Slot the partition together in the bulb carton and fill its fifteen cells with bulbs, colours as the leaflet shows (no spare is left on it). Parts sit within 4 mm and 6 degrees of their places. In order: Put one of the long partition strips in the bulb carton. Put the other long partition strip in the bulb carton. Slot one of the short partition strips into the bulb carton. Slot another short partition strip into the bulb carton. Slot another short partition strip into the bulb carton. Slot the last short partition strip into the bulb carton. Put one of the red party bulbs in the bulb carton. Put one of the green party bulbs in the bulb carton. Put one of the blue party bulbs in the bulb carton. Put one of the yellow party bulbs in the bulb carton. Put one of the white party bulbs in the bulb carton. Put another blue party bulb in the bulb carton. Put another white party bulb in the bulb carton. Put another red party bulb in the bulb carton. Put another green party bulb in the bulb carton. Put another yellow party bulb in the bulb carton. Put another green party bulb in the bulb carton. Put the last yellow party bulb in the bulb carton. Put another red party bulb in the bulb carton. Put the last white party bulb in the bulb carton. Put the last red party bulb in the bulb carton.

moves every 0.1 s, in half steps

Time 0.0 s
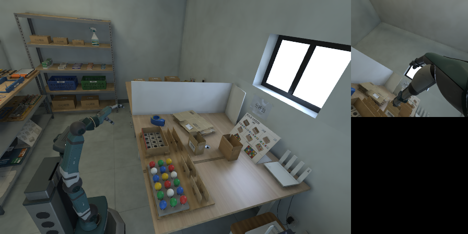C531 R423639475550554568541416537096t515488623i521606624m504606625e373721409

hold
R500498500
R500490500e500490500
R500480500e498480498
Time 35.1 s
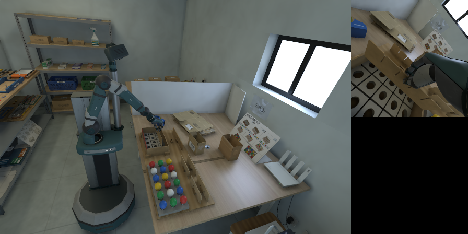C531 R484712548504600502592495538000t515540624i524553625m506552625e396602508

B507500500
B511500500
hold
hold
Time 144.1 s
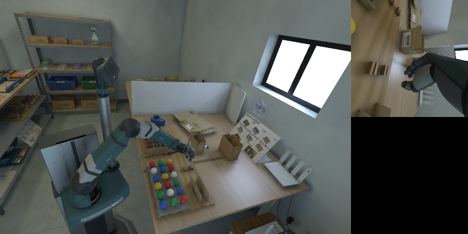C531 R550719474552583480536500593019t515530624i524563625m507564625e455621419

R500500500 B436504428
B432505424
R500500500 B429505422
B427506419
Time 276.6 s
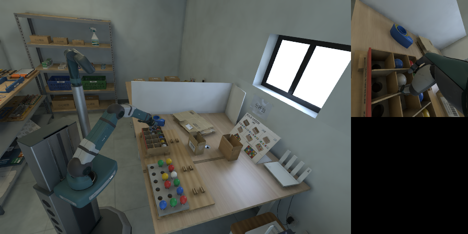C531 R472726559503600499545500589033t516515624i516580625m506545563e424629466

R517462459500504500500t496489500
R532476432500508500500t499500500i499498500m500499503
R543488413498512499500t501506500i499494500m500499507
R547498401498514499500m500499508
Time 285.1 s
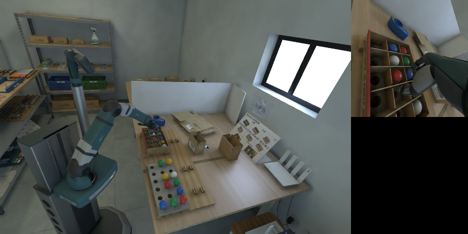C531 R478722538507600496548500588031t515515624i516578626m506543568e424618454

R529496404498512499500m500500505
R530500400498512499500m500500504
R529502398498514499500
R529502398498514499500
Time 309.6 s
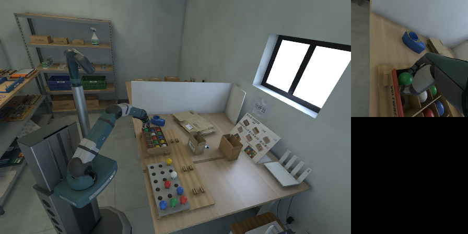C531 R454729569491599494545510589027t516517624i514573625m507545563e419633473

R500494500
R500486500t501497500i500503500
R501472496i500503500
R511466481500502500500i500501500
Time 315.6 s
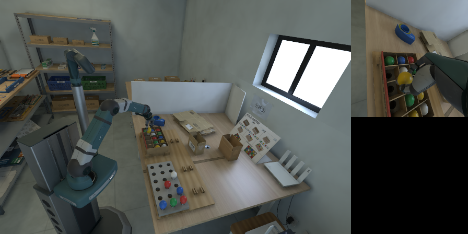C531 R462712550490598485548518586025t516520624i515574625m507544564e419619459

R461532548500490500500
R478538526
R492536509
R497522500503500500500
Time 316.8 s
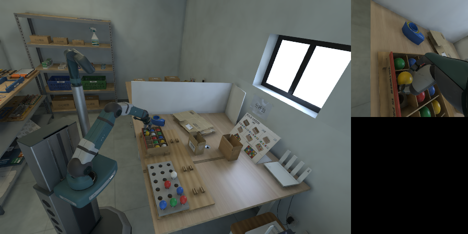C531 R459728556490598485545518587025t516520624i515574625m507544564e420627467

R500522500
R500510500
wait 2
Rt500506499i501494499m500500499
R498498499t500502500i500498500
Rt500499500i500501500m500500501
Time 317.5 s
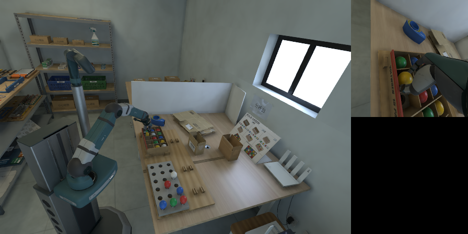C531 R459730556490598485545518587025t516519624i515574625m507544563e421629468

R500496500t500497500i500503500m500500501
R500494500t500496500i500503500
R500490500t500497500i500503500
R500480497
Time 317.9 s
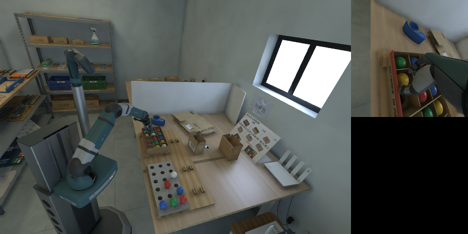C531 R458729556490598485545518587029t515517625i515577625m507544564e421628468

R504466493500502500500t501498500
R516462472500506500500m500499502
R528468445500508500500t500499500m500499506
R542480420500512500500t499500500m500500506
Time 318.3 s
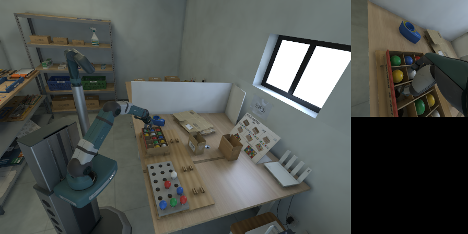C531 R462722550490598485548518586031t516515625i515578625m507544566e420623462

R551492404498516499500m500500506
R556500398497518500500m500500505
R556500398498518499500
R557500396498518499500
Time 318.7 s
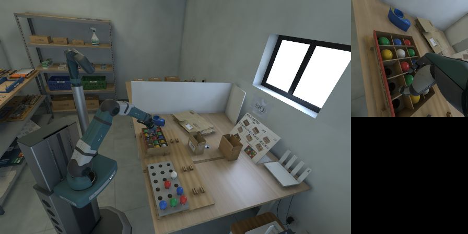C531 R472721530488598487559518579031t515515625i515578625m507543573e422615451

R555500395498518499500
R557500396498520499500
R557500396498522499500
R557500393498522499500
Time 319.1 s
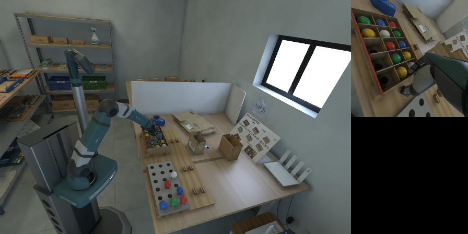C531 R483721508487598488570518570031t515515625i515578625m507543574e424610441

R557502393497522500500
R558502395497522500500
R558500395498522499500
R557500393498522499500
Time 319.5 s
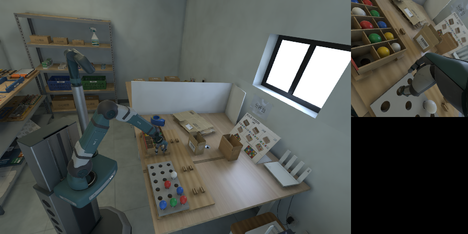C531 R494721487485598490580518557031t515515625i515578625m507543574e426608433

R558500392498524499500
R558500392498524499500
R558500392498524499500
R555500392498522499500
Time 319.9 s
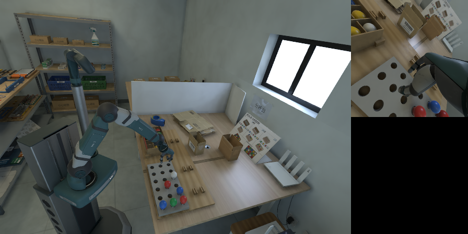C531 R506722465484598492589518542031t515515625i515578625m507543574e429607425

R555502392498522499500
R555502392498524499500
R557500391498524499500
R557500393498522499500
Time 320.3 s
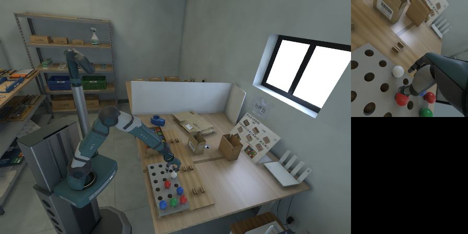C531 R517722443483598494595517526031t515515625i515578625m507543574e434608419

R555500392497522500500
R555504392498522499500
R554508394498520499500
R550518401498518499500
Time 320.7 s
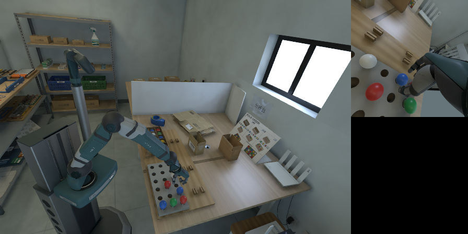C531 R529723422483598496598517511031t515515625i515578625m507543574e440612412

R543528413500516500500
R532528435500512500500
R519522456498508499500
R509512477
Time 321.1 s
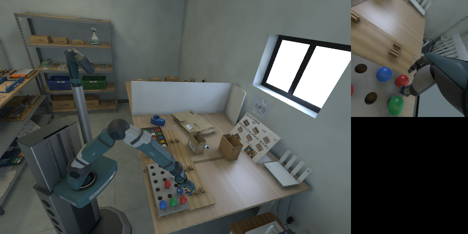C531 R536728408482598498598518501031t515515625i515578625m507543574e447617407

hold
R500498497500500500500
hold
hold
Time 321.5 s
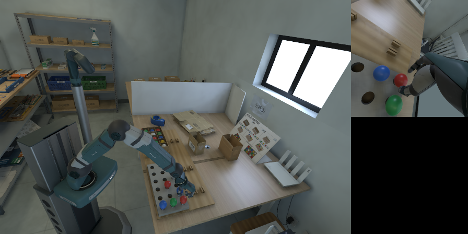C531 R536728407482598498598518501031t515515625i515578625m507543574e447617406

R499514502
R496528502t500505500i500495500
R497534500
R498532499t500505500i500495500
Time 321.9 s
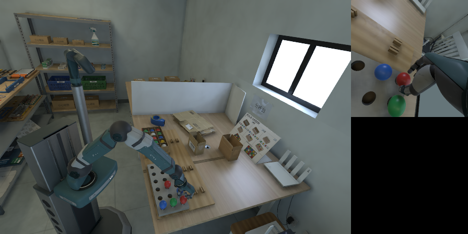C531 R535733407482598498598518501026t515518625i515575625m507543574e449619406

R498520499t500505500i500495500
Rt500501500i500499500
Rt501505499i501495499m500500499
Rt501509498i501492498m500500497
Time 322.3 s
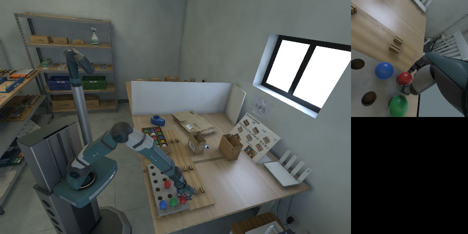C531 R535735407483598498598517501025t515518625i515574625m507543574e450620406

Ri501492499
Rm500500497
R500500500m500500497
R500486500m500500497
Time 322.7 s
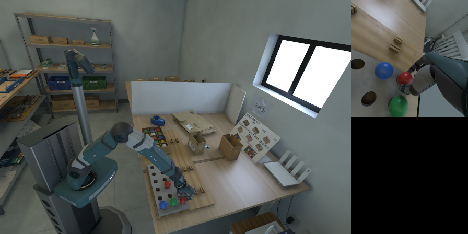C531 R535735407483598498598517501024t515519624i515573625m507544570e450620406

R500464500
R499434502m500500497
R499414502
R494414510500498500500
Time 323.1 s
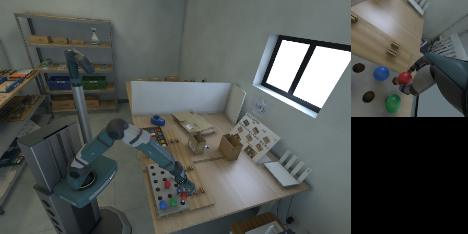C531 R535723407483598498598517501024t515520624i515573625m507544566e444615406

R486426525500494500500i501491498m500500497
R473450553500488500500
R458470580500484500500
R448488595500480500500t500508499i501492499m500501499
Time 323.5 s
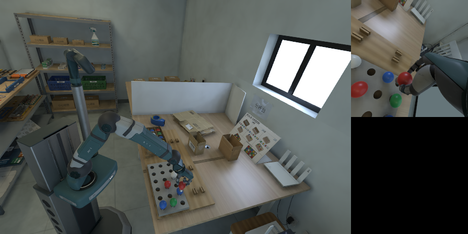C531 R530712417483599496598517509024t515519624i515573625m507544564e435608410

R446496601500478500500
R445500605502478501500
R445500608500476503500
R443500607500476503500
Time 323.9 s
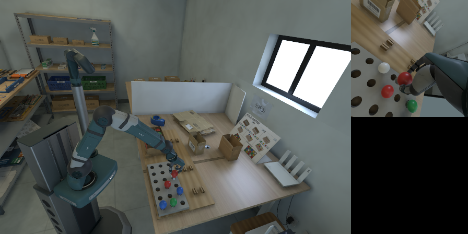C531 R518711438484598493595517525025t515519624i515573625m507545563e429605416

R445500605500476500500
R443500607500474500500
R443500607500474500500
R445500608502474501500
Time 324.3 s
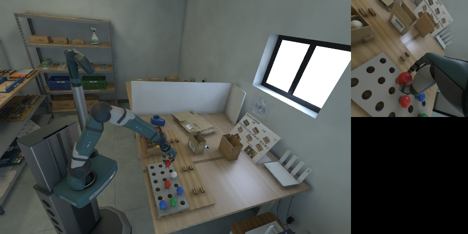C531 R507711459485598490589518542025t515519624i515573625m507545563e424604421

R442500608502474501500
R442500608502474501500
R442500608502474501500
R442500608502474501500
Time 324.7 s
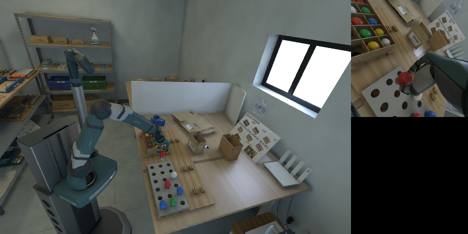C531 R496711481487598487579518558025t515519624i515573625m507545563e421604427

R442500608503476500500
R440500607503476500500
R442500605500476500500
R442500605500476500500
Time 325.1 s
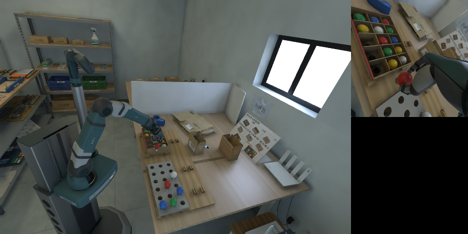C531 R484711502490598485568518572025t515519624i515573625m507545563e420606435

R442500605500478500500
R440500607502478501500
R440500604500478500500
R441500603501480498500
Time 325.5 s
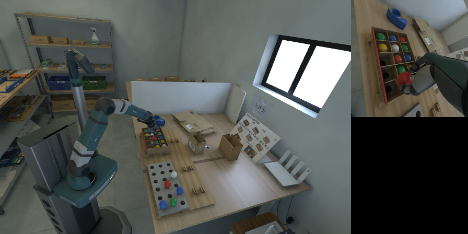C531 R473711524492598483555518582025t515519624i515573625m507545563e419610445

R444504597503482500500
R454518579503486500500
R466532555500490500500
R480538530
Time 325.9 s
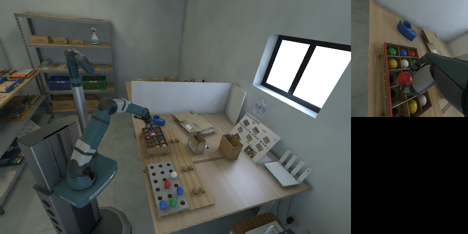C531 R464715540494598483545518587025t515519624i515573625m507545563e419616455

R492536512
R497522503
R498508499
hold
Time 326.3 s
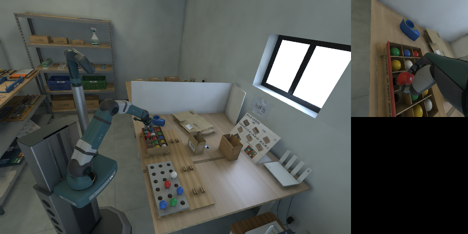C531 R463720542494598483545518588025t515519624i515573625m507545563e419618457

hold
R500512500500500500500
R502526501500498500500
R500538503
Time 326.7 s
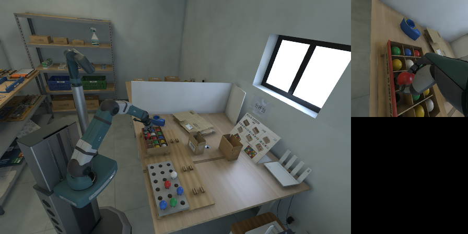C531 R463722542494598483544518588025t515519624i515573625m507545563e420619458

R500540500
R500534500
R500522500500500500500
R500512500
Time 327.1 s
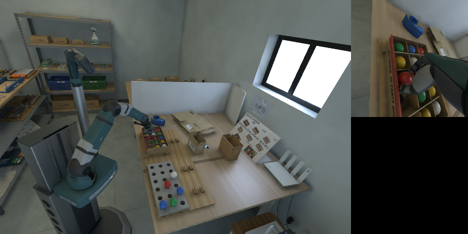C531 R463729542494598483544518588025t515519624i515573625m507545563e421622461

Rt502508499
hold
hold
R500498500t500504499i500496499
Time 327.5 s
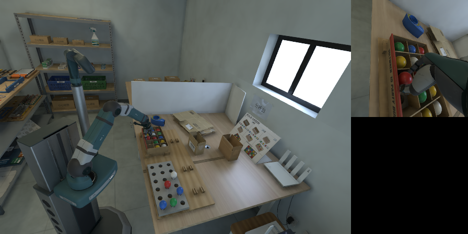C531 R463730542494598483544518588025t516519624i515573625m507545563e421622461

Rt499500500i500501500
R500498500t499498500i500502500
R500496500t499496500i500504500
R500494500
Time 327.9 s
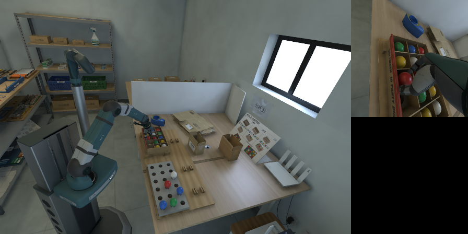C531 R463729542494598483544518588029t515516624i515575625m507545563e421622461

R500492500t500499500i500501500
R500480497t500498500i500502500
R504468493t500499500i500502500m500500502
R518462473500504500500t500499500m500499506
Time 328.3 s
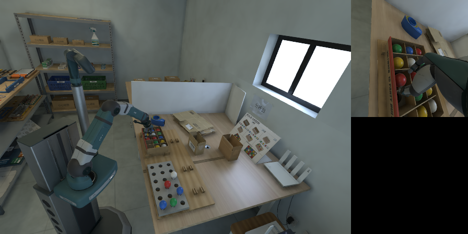C531 R463726542494598483544518588031t515515624i515577625m507545563e421620459

R533468449500510500500t500501500m500498507
R549480427500514500500m500499507
R560494412498518499500m500500505
R565500403498518499500m499501504
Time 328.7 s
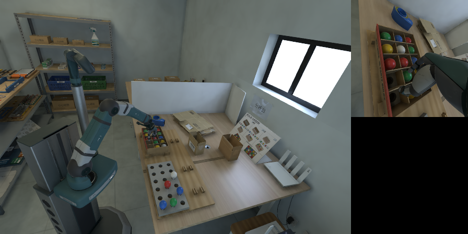C531 R474721525493598484554518582030t515515624i515578625m507543572e422614451

R566500401498520499500
R566500401498520499500
R566502401498520499500
R566502401498520499500
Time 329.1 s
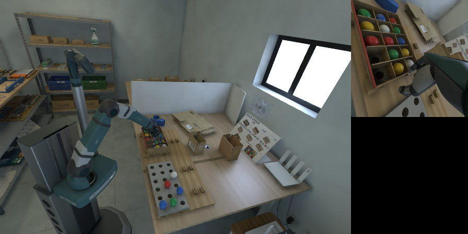C531 R487722505491598484566517573031t515516624i515578625m506544574e425611442

R567500400498522499500
R567500400498522499500
R567502400498520499500
R567502400498520499500
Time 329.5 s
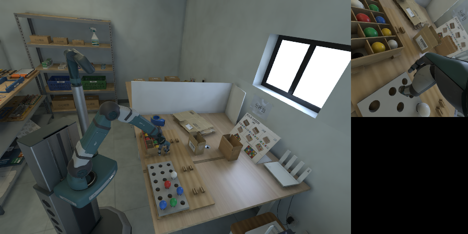C531 R500722485490598485576517562031t515516624i515578625m506544574e429609434

R567500400498522499500
R566502398498522499500
R564508400498522499500
R561520407498520499500
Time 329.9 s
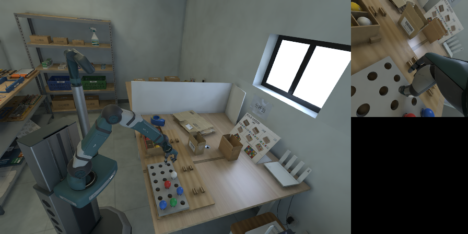C531 R513723465488598487586517549031t515516624i515578625m506544574e434610427

R554528418498518499500
R540528437500514500500
R525520458500508500500
R514510478
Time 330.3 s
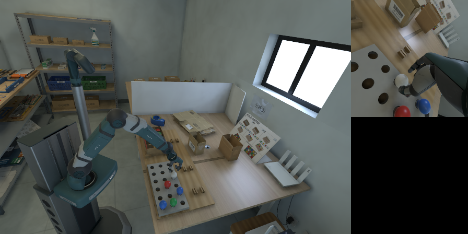C531 R521728454486598487590518541031t515516624i515578625m506544574e440613424

hold
R501500496500500500500
hold
hold
hold
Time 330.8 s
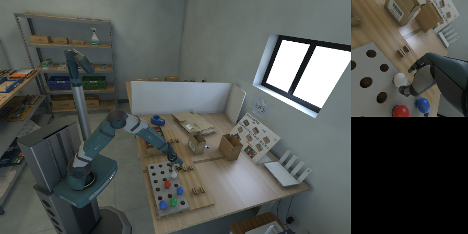C531 R521728453487598487590518541031t515516624i515578625m506544574e440613424

R497514500
R496528502t500505500i500495500
R497536500
R498532499i500495500
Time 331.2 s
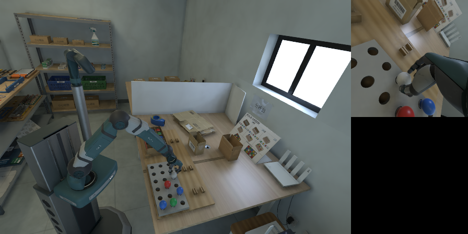C531 R520734453486598487590518541025t515519624i515575625m506544574e443615425

R500518500t500504500i500495500
Rt500501500i500499500
Rt501505499i501495499m500500499
Rt501508499i501492499m501500497
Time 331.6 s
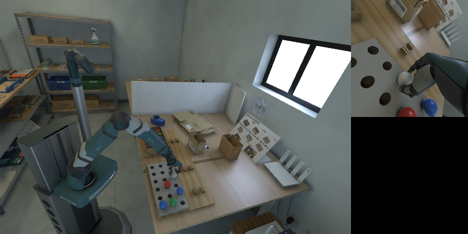C531 R520735453487598487590518541025t515519624i515574625m506544573e444616425

hold
Rm500500497
R500500500m500500497
R498486499m500500497
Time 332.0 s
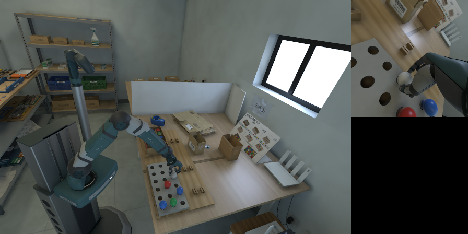C531 R520735453487598487590518541025t515519624i515573625m506544569e444616425

R498466499m500500497
R500438500
R500418503m500500497
R495416509500498500500
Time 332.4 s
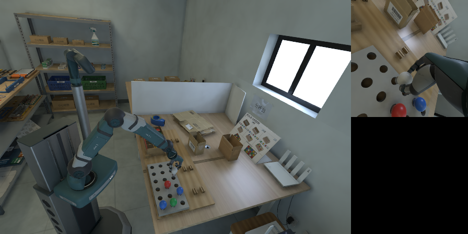C531 R520721453487598487590517541024t515519624i515574626m506544566e438611423

R485426521500494500500
R465446547500488500500m500501497
R447468571500482500500
R436486587500478500500
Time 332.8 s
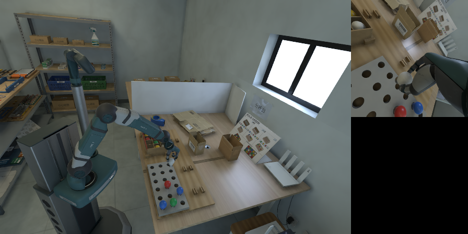C531 R512711464489598486585517550025t515519624i515574626m506545563e429607424

R434496593500476500500
R431500596499476502500
R430500598500476503500
R428500599502476501500
